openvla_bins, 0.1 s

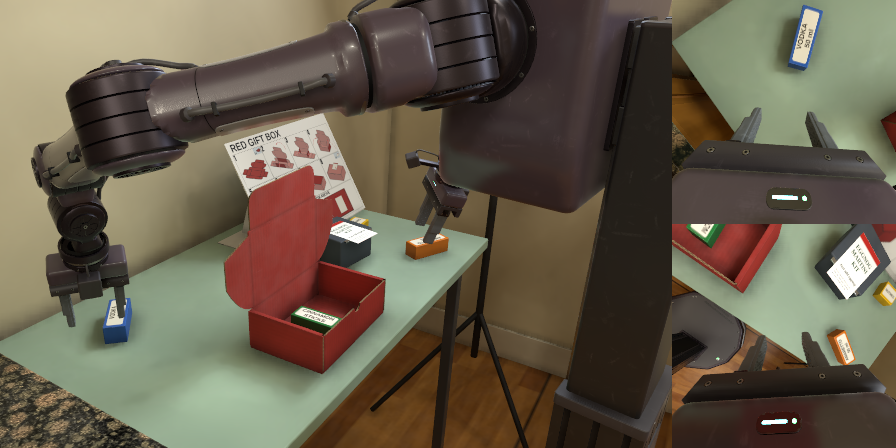R 183 10 1212, -30 79 54, -15 -60 79, 50. L -388 145 959, -12 78 61, 92 -14 36, 64. Base. Camera 632, 1 -92 -39

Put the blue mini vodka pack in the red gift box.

127 128 130 128 128 128 116 127 129 130 127 128 128 148 141 130 119
